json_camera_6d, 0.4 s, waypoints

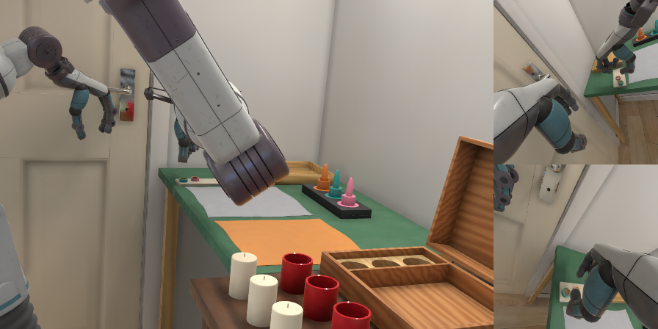R -160 -10 1520, -7 97 25, 7 -24 97, 16, tips 24 33 133, 25 84 136, 8 54 92. L -396 -92 1503, 0 94 33, -60 26 -75, 58, tips 22 -19 153, 30 -97 155, 6 -97 155. Base. Camera 1198, 8 -97 -22
{"right": {"position": [-0.160, -0.010, 1.520], "rotation": [-0.995, -0.085, 0.046, 0.066, -0.242, 0.968], "gripper": 0.016, "thumb": [0.024, 0.033, 0.133], "index": [0.025, 0.084, 0.136], "middle": [0.008, 0.054, 0.092]}, "left": {"position": [-0.396, -0.092, 1.503], "rotation": [0.797, 0.197, -0.570, -0.604, 0.263, -0.753], "gripper": 0.058, "thumb": [0.022, -0.019, 0.153], "index": [0.030, -0.097, 0.155], "middle": [0.006, -0.097, 0.155]}, "base": [0.000, 0.000, 0.000]}

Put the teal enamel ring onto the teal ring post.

{"right": {"position": [-0.163, 0.037, 1.531], "rotation": [-0.995, -0.087, 0.045, 0.065, -0.245, 0.967], "gripper": 0.016, "thumb": [0.024, 0.033, 0.133], "index": [0.025, 0.084, 0.136], "middle": [0.008, 0.055, 0.092]}, "left": {"position": [-0.396, -0.092, 1.503], "rotation": [0.797, 0.197, -0.571, -0.604, 0.264, -0.752], "gripper": 0.058, "thumb": [0.022, -0.019, 0.153], "index": [0.030, -0.097, 0.154], "middle": [0.006, -0.097, 0.154]}, "base": [0.000, 0.000, 0.000]}
